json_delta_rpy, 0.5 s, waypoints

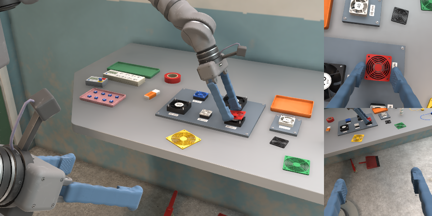R 546 -272 192, 31 75 -58, 93 -37 1, 124. L 711 279 40, 43 -12 -89, -28 -96 0, 49. Camera 747 -659 537, -22 86 -47, 97 24 -1

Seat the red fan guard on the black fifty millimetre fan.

{"right": {"position": {"x": 0.0, "y": 0.3, "z": 0.1}}, "left": {"position": {"x": 1.6, "y": -0.8, "z": 0.3}, "rotation": {"roll": 1.2, "pitch": 6.9, "yaw": 0.1}, "grip": 0.32}}
